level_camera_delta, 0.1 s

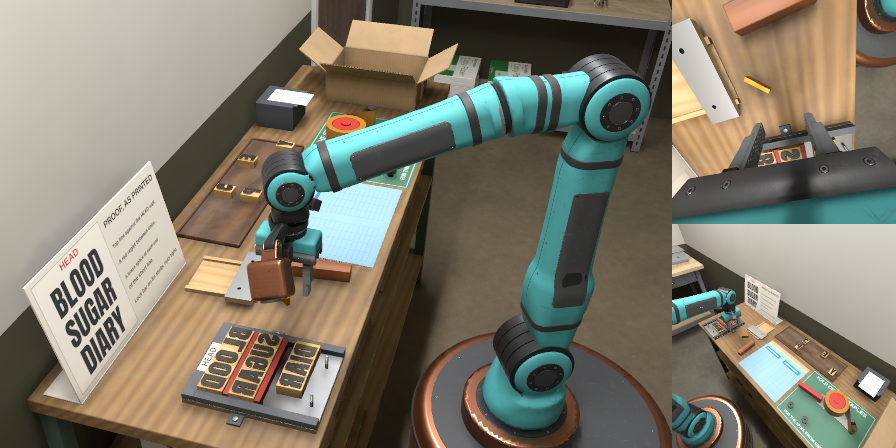R -66 857 1038, 0 100 -1, 96 -1 -27, 55. Camera 942, 1 57 82, 100 -2 0

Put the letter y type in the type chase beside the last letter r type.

R495499585501500500500
